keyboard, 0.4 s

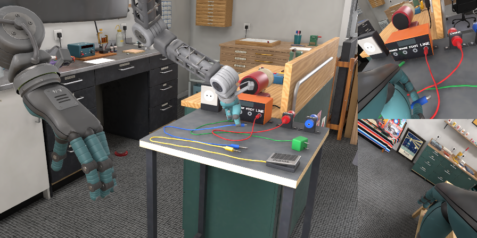R -144 261 492, 0 100 0, 82 0 -57, 96, tips 15 -12 123, 21 106 124, 4 106 125, -13 107 122. L 226 460 1249, 23 97 -11, -13 -9 -99, 0, tips 18 -34 106, 19 -54 109, 7 -44 63, -10 -43 55. Base. Camera 508, 0 33 95, 100 -1 0

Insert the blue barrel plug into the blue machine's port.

L> d50 r13 k7 q14 l3 thumb 0 -1 -2 index 0 1 -2
